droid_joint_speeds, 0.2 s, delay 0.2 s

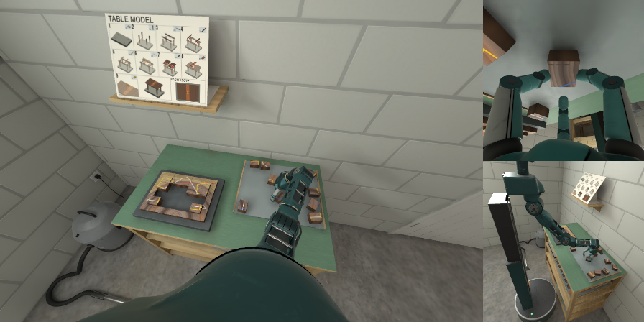R joints 19 35 55 30 -73 140, 562 -94 51, -20 16 -97, -92 -37 13, 52, tips 0 -32 152, 28 16 153, -33 19 152. Torso joints 789. Base. Camera 107 15 831, 64 13 -76, 20 -98 0

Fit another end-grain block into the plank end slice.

[-0.01, -0.01, 0.42, -0.04, -0.38, 0.18, 0.75, 0.000, 0.000, 0.000, 0.000, 0.000, 0.000, 0.000, 0.000, 0.000, 0.000, 0.000, 0.000, 0.00]
